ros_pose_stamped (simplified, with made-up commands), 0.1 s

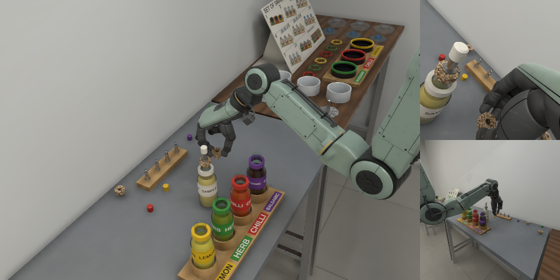R 586 44 114, 1 0 -100, 91 41 1, 21, tips 19 33 149, 31 73 150, 8 74 150, -13 50 69. Base. Camera -27 702 810, 56 -58 -59, -75 -66 -6
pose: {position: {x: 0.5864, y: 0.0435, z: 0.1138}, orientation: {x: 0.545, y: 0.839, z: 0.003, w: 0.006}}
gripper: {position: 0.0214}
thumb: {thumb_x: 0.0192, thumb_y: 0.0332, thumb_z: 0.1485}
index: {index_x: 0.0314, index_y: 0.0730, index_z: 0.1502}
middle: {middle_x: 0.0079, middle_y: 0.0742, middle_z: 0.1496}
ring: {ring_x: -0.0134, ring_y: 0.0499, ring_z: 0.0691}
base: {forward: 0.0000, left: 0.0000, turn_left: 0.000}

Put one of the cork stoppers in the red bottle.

pose: {position: {x: 0.5504, y: 0.0491, z: 0.1519}, orientation: {x: 0.525, y: 0.851, z: 0.000, w: 0.002}}
gripper: {position: 0.0064}
thumb: {thumb_x: 0.0205, thumb_y: 0.0509, thumb_z: 0.1436}
index: {index_x: 0.0297, index_y: 0.0639, index_z: 0.1473}
middle: {middle_x: 0.0077, middle_y: 0.0667, middle_z: 0.1466}
ring: {ring_x: -0.0134, ring_y: 0.0514, ring_z: 0.0677}
base: {forward: -0.0001, left: 0.0000, turn_left: 0.000}
